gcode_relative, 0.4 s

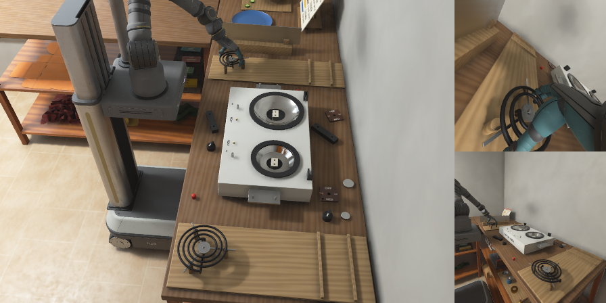R 360 259 54, 2 4 -100, 89 -45 0, 81, tips 14 -18 99, 18 95 101, 3 84 106. Base. Camera 481 -1247 1140, -6 67 -74, 100 9 0

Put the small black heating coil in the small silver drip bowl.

G91 G1 X0.2 Y-0.1 Z0.6 A0.0 B0.0 C0.0 S79.8
M100 (middle) -1.0 4.8 -1.7
